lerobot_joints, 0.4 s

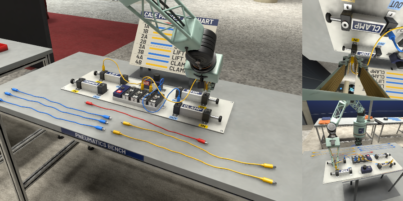R joints 34 65 62 62 27 -84, 1101 -567 104, 70 1 -71, 0 100 1, 12. Torso joints 167. Camera 128 -725 567, 80 34 -49, 41 -91 3
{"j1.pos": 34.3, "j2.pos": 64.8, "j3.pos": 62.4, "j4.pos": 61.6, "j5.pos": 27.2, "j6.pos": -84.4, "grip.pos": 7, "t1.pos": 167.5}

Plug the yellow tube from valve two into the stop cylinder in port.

{"j1.pos": 34.0, "j2.pos": 65.9, "j3.pos": 61.0, "j4.pos": 62.3, "j5.pos": 26.7, "j6.pos": -84.7, "grip.pos": 0, "t1.pos": 167.5}
